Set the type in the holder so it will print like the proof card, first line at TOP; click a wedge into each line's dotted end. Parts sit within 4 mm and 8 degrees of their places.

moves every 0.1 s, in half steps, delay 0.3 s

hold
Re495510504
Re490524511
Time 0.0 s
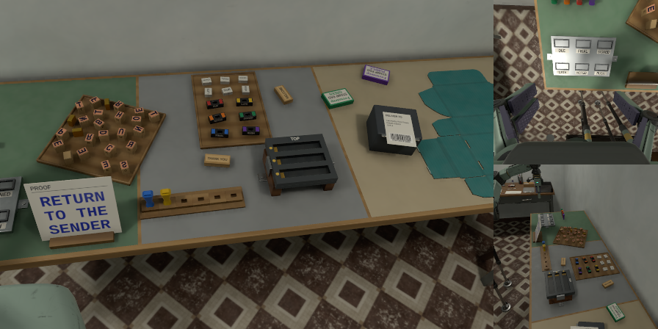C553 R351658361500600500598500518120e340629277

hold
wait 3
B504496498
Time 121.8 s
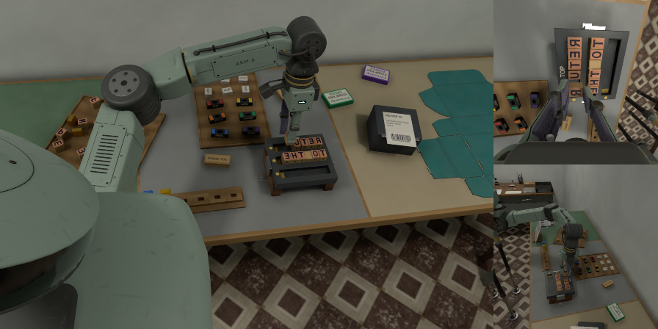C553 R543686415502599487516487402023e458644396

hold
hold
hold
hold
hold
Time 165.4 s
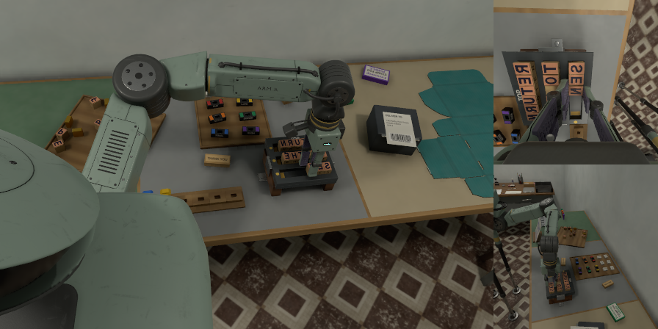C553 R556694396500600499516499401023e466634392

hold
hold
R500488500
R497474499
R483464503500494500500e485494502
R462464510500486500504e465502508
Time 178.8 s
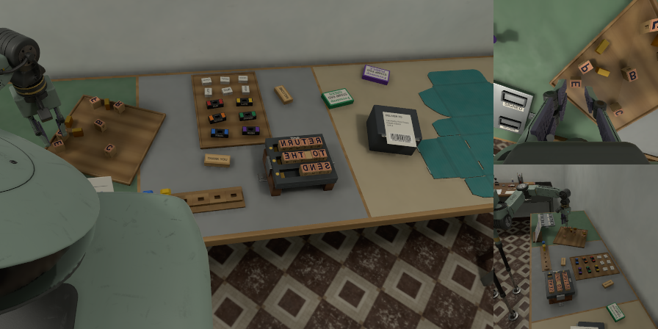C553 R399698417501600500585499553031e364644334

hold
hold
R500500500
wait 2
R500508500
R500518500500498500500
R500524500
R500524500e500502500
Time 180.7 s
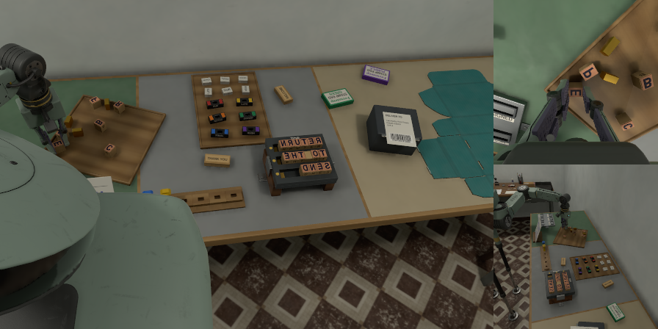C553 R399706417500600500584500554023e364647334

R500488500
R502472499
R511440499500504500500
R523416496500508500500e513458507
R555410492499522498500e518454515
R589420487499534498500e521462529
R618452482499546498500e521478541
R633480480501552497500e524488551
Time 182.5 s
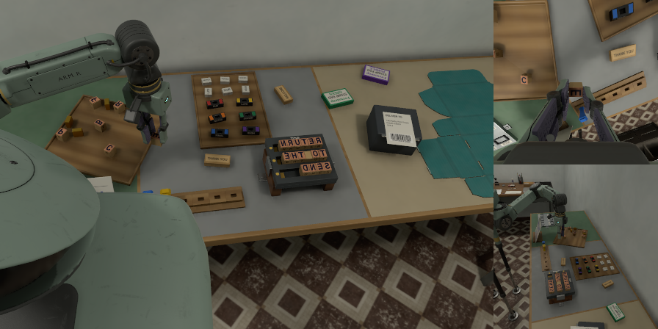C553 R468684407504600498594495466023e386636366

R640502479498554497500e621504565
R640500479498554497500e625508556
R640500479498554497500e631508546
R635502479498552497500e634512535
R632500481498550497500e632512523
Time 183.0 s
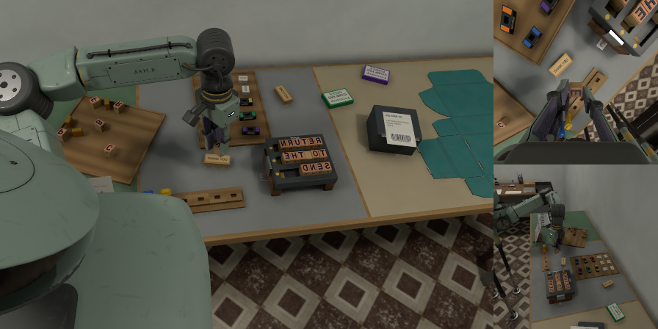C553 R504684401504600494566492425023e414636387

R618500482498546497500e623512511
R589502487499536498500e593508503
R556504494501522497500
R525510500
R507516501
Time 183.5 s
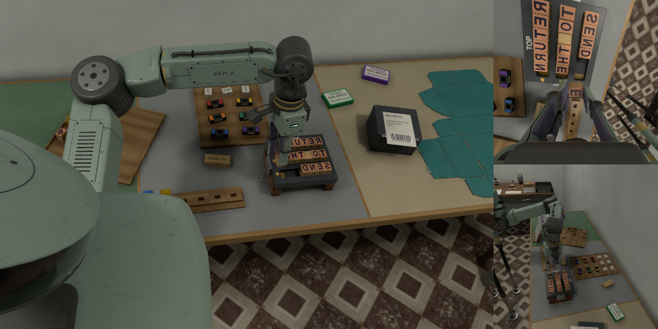C553 R539684395502599489525489404023e449639395

R499522503500500500500
R498522501
R500516500
R500508500
R500504500
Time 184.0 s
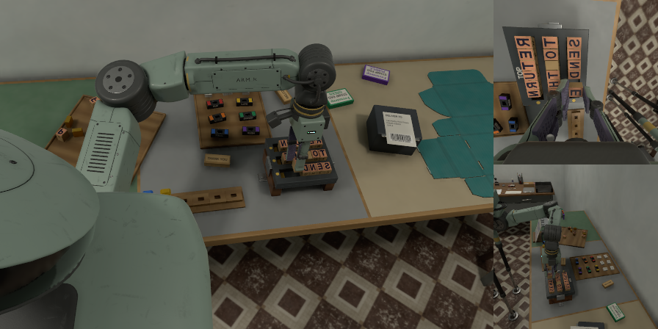C553 R546687394502599489515489402023e456641395

hold
hold
hold
hold
R501500502
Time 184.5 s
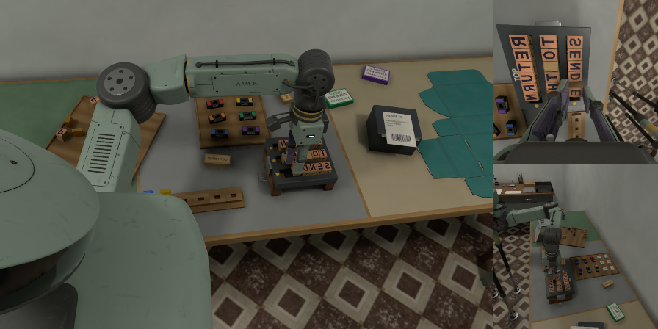C553 R546689394502599489515489402023e456643396

R504504503
R505506502
R503508501
R500508500
R500508500502500499500
R501508502505500502500
R502510499510500501500
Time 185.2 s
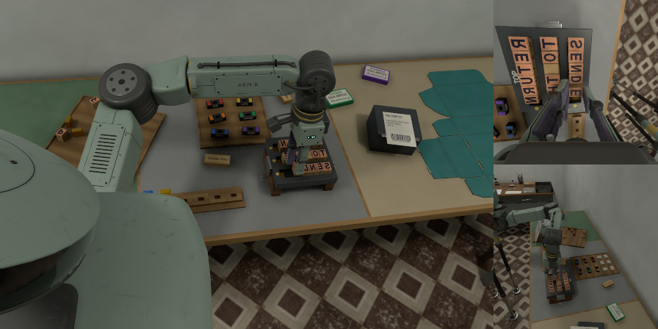C553 R547691395502599489515489402023e457643396

R503510496513500502500
R503508496514500501500
R503506496510500501510
R502504499505500502504e503488496
hold
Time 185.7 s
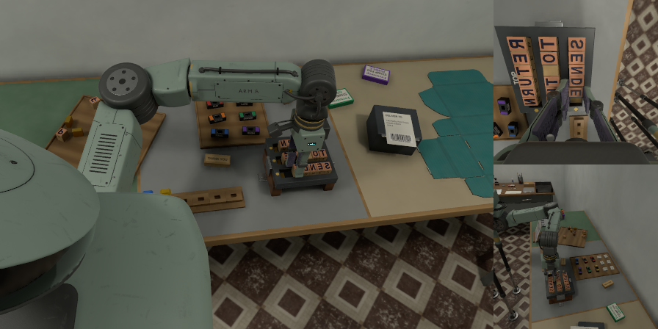C553 R547693394501600496515496401023e457643396

hold
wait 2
R500488500
R496474500500498500500
R483464507500490500500
R464466518500478500504
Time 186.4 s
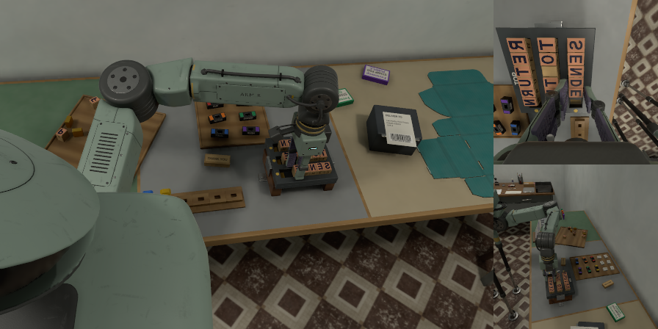C553 R548694394500600500515500401027e458641395

R433478535500460500500e435482498
R406492550500444500500e408484494
R390498557500434500500e396488490
R380500560498428501500e390490484
R377500562498426501500e392488475
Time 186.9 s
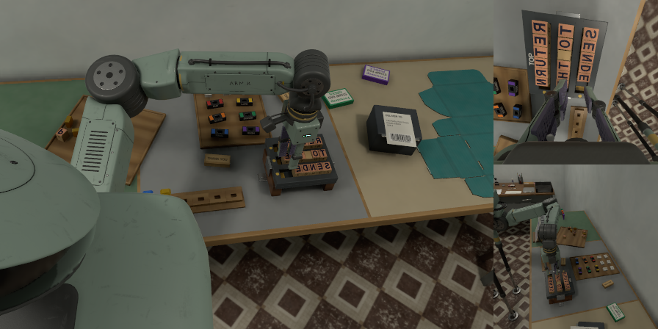C553 R540686398500600500531500405031e450637394

R381500562500428500500e404490471
R381500562501430502500e411492467
R378500561501428502500e415492463
R377502562498426501500e423492461
R381500562498428501500e432492460
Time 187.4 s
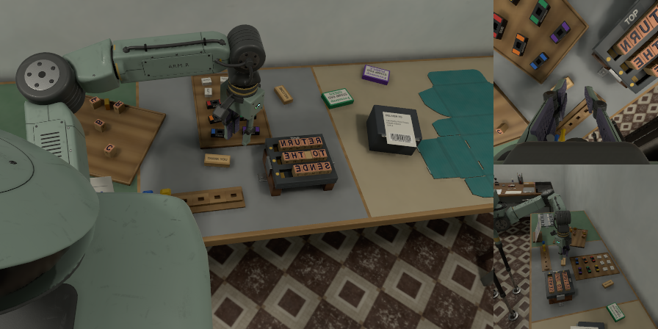C553 R509686414501600500582499442031e422634389

R379500563501428502500e442492461
R378500564501428502500e448496465
R378500564501426502500e456496467
R379500563500428500500e467494473
R381500562500430500500e474496478
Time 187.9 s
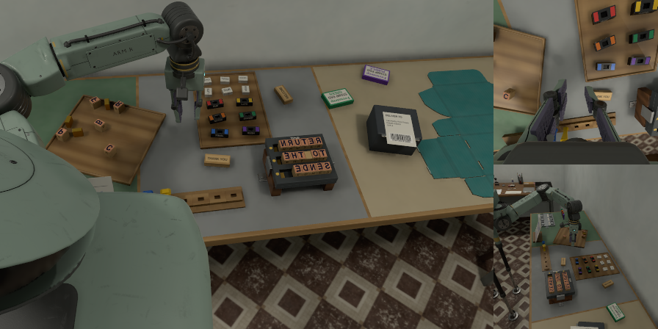C553 R478686430500600500600500505031e403632379

R385502560501430502500e480500484
R392512553501436502500e483510491
R409524546501446502500e488514495
R438538532501464502500e491518500
R469548518501480502500e492520502
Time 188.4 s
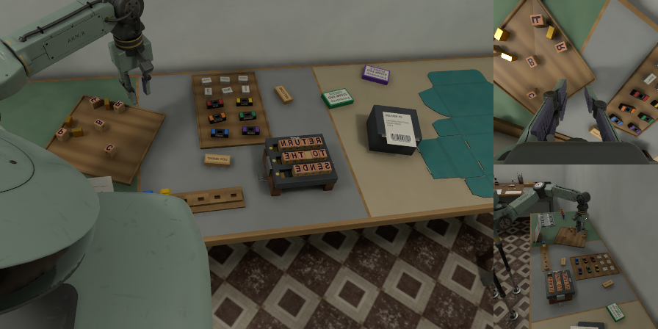C553 R445686446501600500575500566031e394632372

R490550506e492520502
R499544503e494518501
R500528500500500500500
R502516499
hold
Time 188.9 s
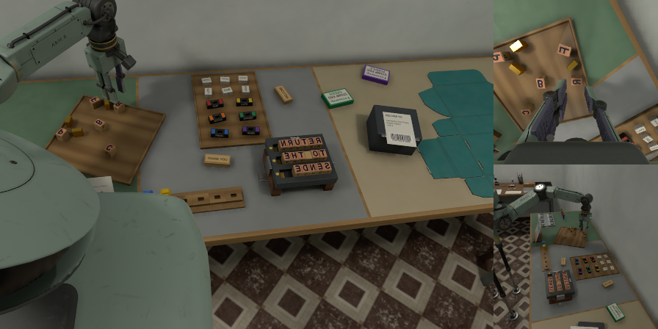C553 R431696454500600500553500585031e391637372

hold
hold
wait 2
R499508503
R500516504
R501524502500498500500
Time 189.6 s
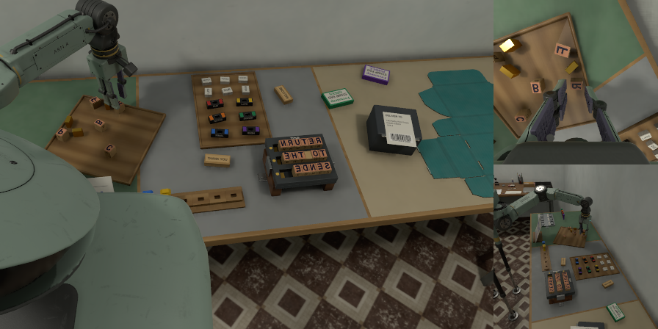C553 R431700454500600500553500585031e391639373

R500524500
R500520500
R500512500500500500488
R500506500
R500504500
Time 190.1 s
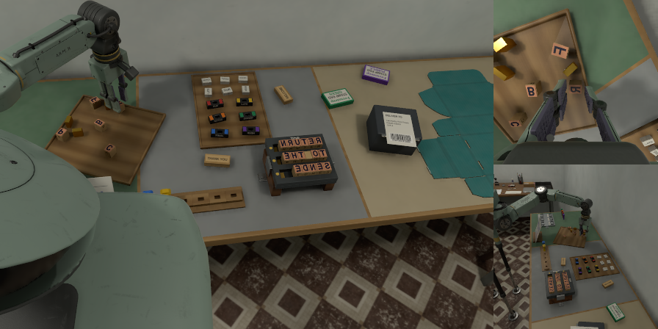C553 R431704454500600500552500586031e391641373

hold
hold
hold
R500502500500500500495
hold
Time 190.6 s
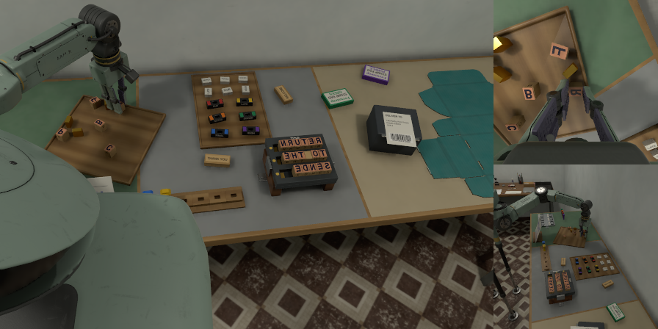C553 R431706454500600500552500586023e390642373

hold
R500490500
R502472499502502499500
R509440495502506499500e506468494
R521416488500512500500e514452492
R548408475500530500500
R576422460500548500500e511480499
R599450447502562499500e504508507
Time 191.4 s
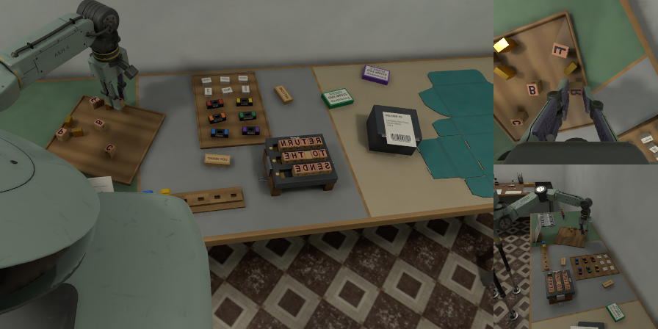C553 R431701454500600500553499585023e391639373

R609480441501568497500e508514514
R614498438500572496500e517508518
R618500436500574496500
R616500437500574496500
R614500438500574496500e540512535
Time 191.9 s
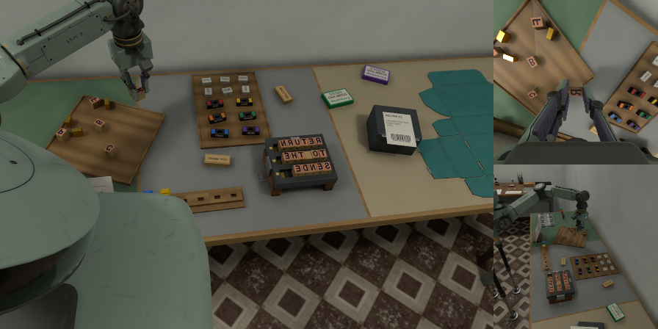C553 R452684443501600502584498554023e393634373

R618502436498574497500e551508538
R618502436498574497500e559510540
R616500437498572497500e566514541
R617500435497574495500e574516541
R615500436497572495500e581502535
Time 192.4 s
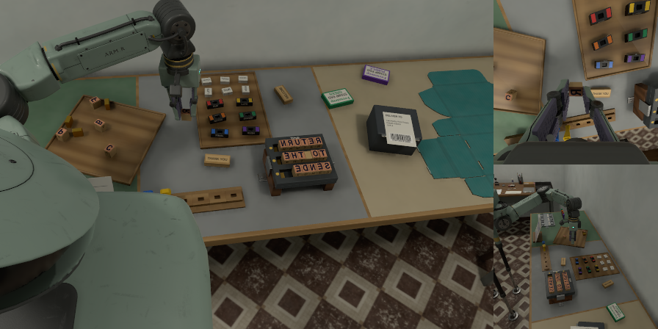C553 R483684426505600500599495489023e403637381

R616500437498574497500e591496532
R614500438498572497500e598498528
R615500436496572497500
R608500440496568497500
R600500446496564497500
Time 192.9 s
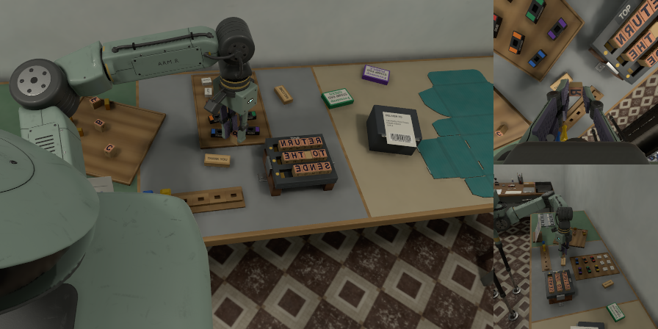C553 R513684410505600494571492430023e424638391

R571502463499544498500
R542502477499526498500e543498499
R517508490499512498500e513500499
R505514497
R500522500
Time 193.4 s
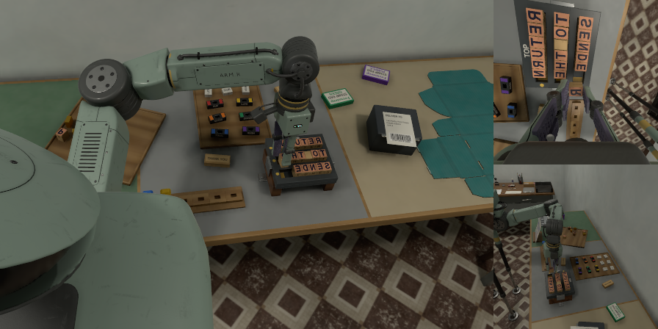C553 R540684395501599489521489403023e450641396

R499522503
R498516501
R500508500502500499500
hold
hold
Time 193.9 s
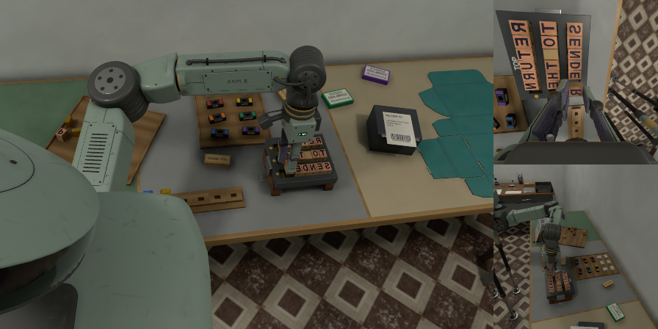C553 R542688394501599488516488402023e452643396

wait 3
R500502500
R504504500
R505506502
R504508503
R501510502
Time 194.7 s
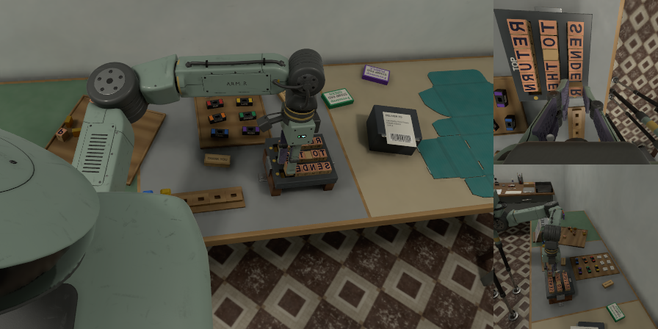C553 R542689394502599489515489402023e452643396

R500510500
R500508500505500502500
R501508497510500501500
R503508496513500502500
R503510496514500501500
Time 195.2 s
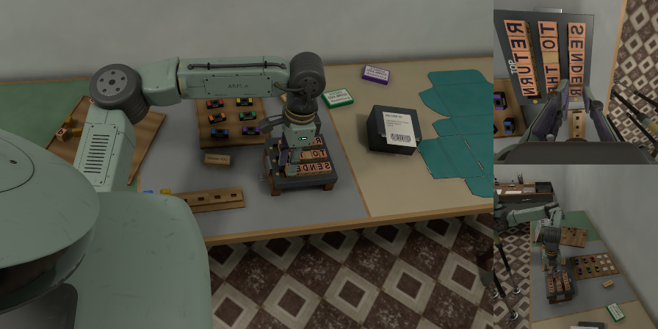C553 R543691394502599489515489402023e452644396

R503508496510500501510
R502502499505500502504
hold
hold
hold
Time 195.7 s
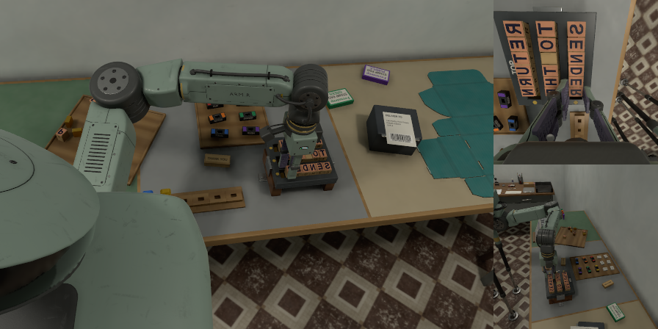C553 R543693393500600499516499401023e453643396

hold
R500490500
R497476502500498500500e495482496
R482466508500488500500
R462466519500472500504
R432480538500448500500
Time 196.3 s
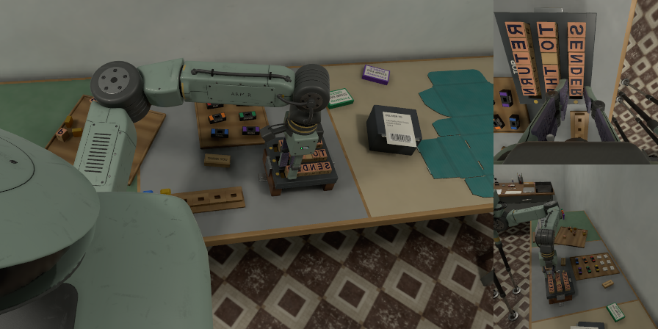C553 R543692394500600500516500401027e454642396

R403492552500426500500e405482489
R384500563500412500500e388480480
R376500565500404500500e387484474
R376500565498404501500e395486467
R375498568498404501500e403484462
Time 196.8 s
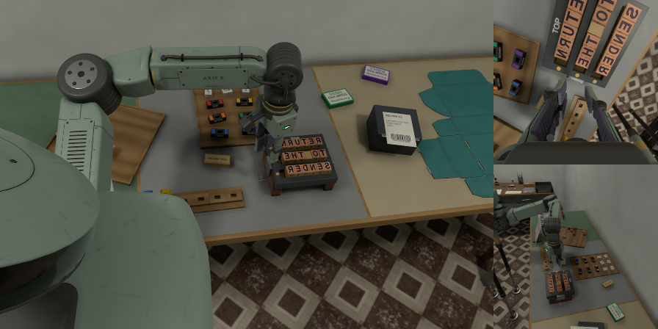C553 R527686402500600500556500417031e440637394

R373500569500402500500e410484458
R378500564501406502500e421486457
R376500565501404502500e429512467
R375500568500404500500e435520470
R373502569500404500500e445508467
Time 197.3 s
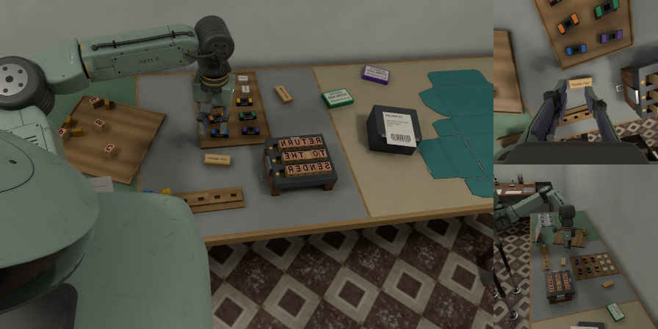C553 R494686420501600500600499490031e413633385

R375500568499404503500e455496465
R379498566501404502500e466490468
R379500566501406502500e474490473
R374500566501406502500e479494479
R378502564500408500500e487498489
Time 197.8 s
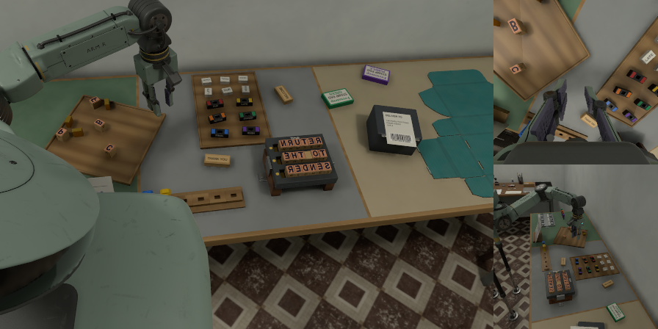C553 R461686437500600499571500570031e397635376

R391512559501414502500e494504497
R407524552501426502500e497512504
R439538534501452502500e496520505
R467548519501474502500e495520503
R489550509501490502500
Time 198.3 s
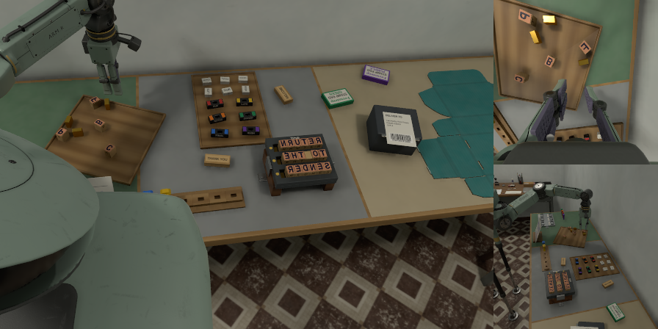C553 R429688453500600499496501600031e392634372

R499544503
R502530499
R500516500
hold
hold
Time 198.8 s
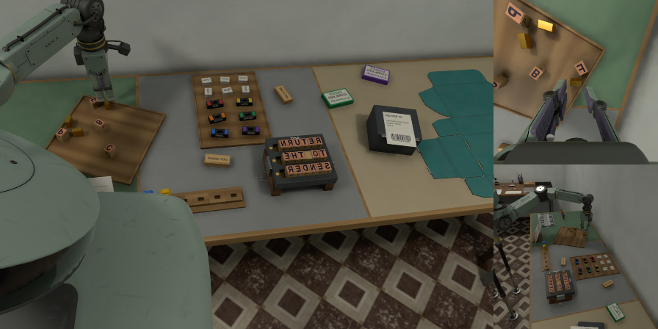C553 R423699457500600499478501597031e391639373

hold
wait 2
R500508500
R499516498
R499524498
R500526500
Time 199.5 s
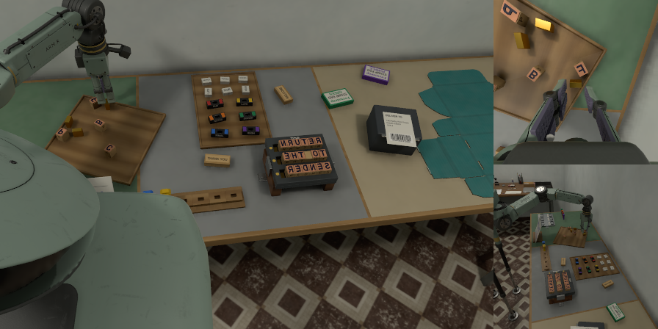C553 R423700457500600500478500598031e390640373

R500520500
R500512500500502500488
R500506500
R500504500
hold
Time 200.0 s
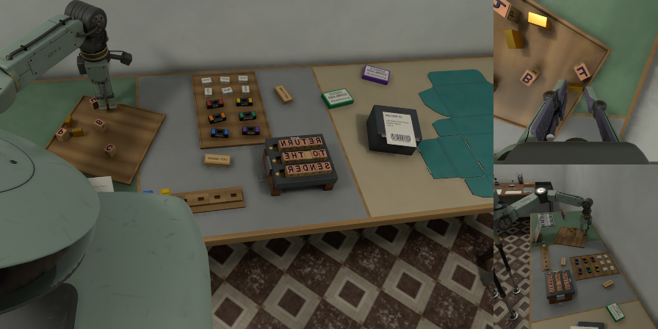C553 R423706457500600500479500598030e389643373

hold
R500490500500500500495
R502472499e503484496
R507440496502506499500e506468494
R519414489502516499500e509458492
